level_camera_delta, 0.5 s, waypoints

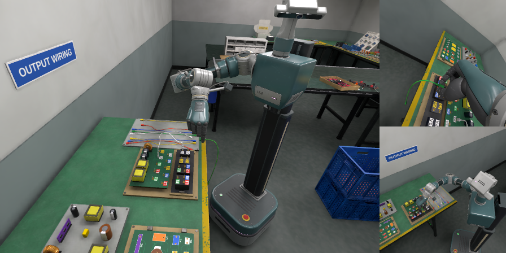R 71 442 613, 8 99 -7, -14 -6 -99, 0, tips 14 35 124, 16 56 126, 7 45 64, -10 43 57, -22 41 52. Base. Camera 1425, 3 54 84, 100 -5 0

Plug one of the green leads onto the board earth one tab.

R385555502497501479499t502512496i502488496m500500500r500500500l500500500 B500500500
